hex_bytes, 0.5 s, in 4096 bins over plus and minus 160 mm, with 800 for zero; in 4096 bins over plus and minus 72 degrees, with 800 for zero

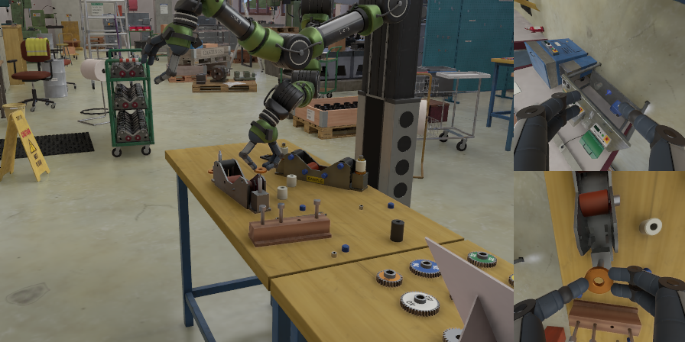R 10 464 1471, -8 100 -3, 90 8 43, 25, tips 0 -22 130, 12 19 131, -12 21 131. L -274 150 1365, -64 72 27, 45 64 -62, 54, tips 0 36 145, 12 -34 147, -12 -35 146. Base. Camera 595, 0 30 95, 100 0 0

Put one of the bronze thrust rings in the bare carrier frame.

7FB7FA8228077FB7F9EAD800800800800800800800800800942D9F6517A891583692A800800800800800800800800800800800800
